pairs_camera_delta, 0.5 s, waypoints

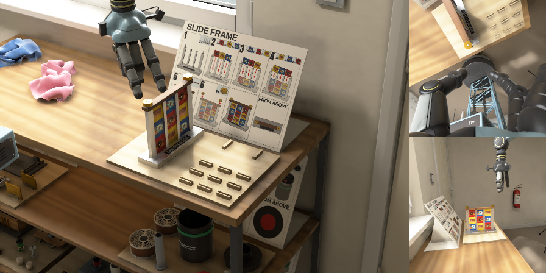R -183 -154 1697, 4 84 54, 45 46 -76, 44, tips 0 -35 176, 30 125 157, 0 32 178, -30 125 156. Camera 1075, -3 -85 -53

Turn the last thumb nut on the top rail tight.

done
